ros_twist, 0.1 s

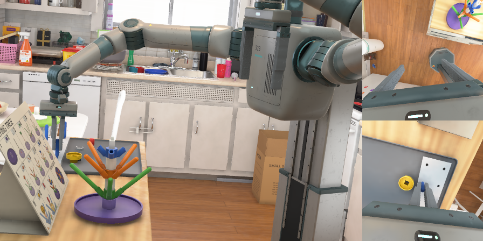R 686 -445 951, 0 -1 -100, 97 -25 0, 12. L 403 379 1343, 0 0 -100, 0 -100 0, 128. Camera 1136 1488 1519, -43 -88 -22, -90 42 9

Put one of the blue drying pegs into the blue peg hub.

right_twist: {linear: {x: -0.005, y: 0.019, z: 0.055}, angular: {x: 0.00, y: 0.00, z: 0.00}}
right_gripper: {position: 0.000}
left_twist: {linear: {x: 0.000, y: 0.000, z: 0.000}, angular: {x: 0.00, y: 0.00, z: 0.00}}
left_gripper: {position: 0.128}
